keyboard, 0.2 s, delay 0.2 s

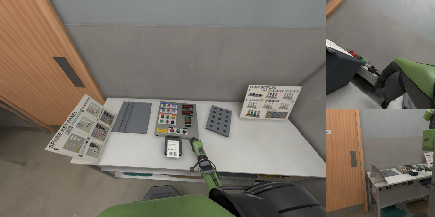R 210 773 330, -10 72 68, -10 -69 72, 0, tips 15 40 124, 24 54 125, 6 55 125, -10 40 66. Base. Camera 821, 0 76 65, 100 0 0

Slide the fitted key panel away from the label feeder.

> d1 w5
